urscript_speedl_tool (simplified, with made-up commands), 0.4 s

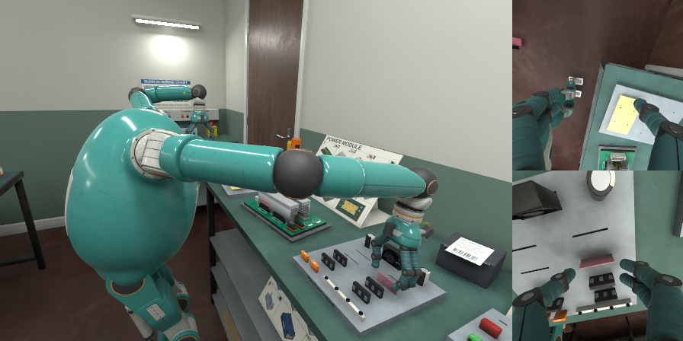R 331 422 512, -13 99 -6, 24 -3 -97, 63, tips 0 -41 146, 12 40 146, -12 40 146. L -274 262 1269, -1 100 0, 83 1 55, 105, tips 0 62 145, 12 -61 147, -12 -61 147. Base. Camera 482, 1 31 95, 100 -2 0

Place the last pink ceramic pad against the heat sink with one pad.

right: speedl(in_tool([0.005, 0.000, 0.036, 0.00, 0.00, 0.00]), a=5)
right: rq_move(127)
right: set_thumb([0.000, 0.000, 0.000])
right: set_index([0.000, 0.000, 0.000])
right: set_middle([0.000, 0.000, 0.000])
left: speedl(in_tool([0.000, 0.000, 0.000, 0.00, 0.00, 0.00]), a=5)
left: rq_move(41)
left: set_thumb([0.000, 0.000, 0.000])
left: set_index([0.000, 0.000, 0.000])
left: set_middle([0.000, 0.000, 0.000])
set_base([0.000, 0.000, 0.000])
